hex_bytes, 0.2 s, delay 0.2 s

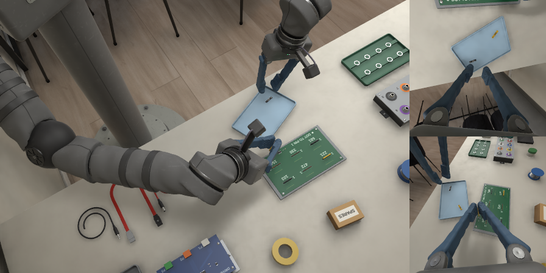R 94 737 347, 57 62 54, 75 -13 -65, 1. L 99 745 518, -21 98 -5, -94 -22 -25, 23. Camera 811, -8 89 45, 100 9 0

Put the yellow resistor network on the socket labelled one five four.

78484A84976C7CC8FFFFF7F47F58708B883F674D03
